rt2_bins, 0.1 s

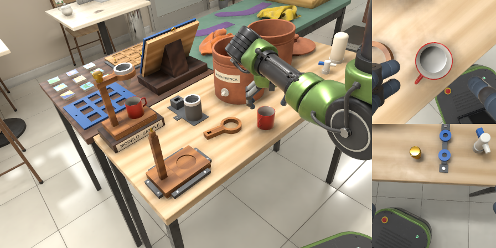R 424 -175 172, 43 25 -87, 50 -87 0, 126, tips 0 -75 146, 12 74 147, -12 74 147. L 399 169 109, 27 -13 -95, -42 -91 0, 74, tips 0 46 145, 12 -45 147, -12 -45 147. Camera -232 554 628, 77 -15 -63, -29 -95 -12

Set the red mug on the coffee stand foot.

0 128 128 128 128 128 128 0 128 128 128 128 128 128 128 128 128 130 127 120 128 128 130 126 128 124 128 128 132 128 128 132 128
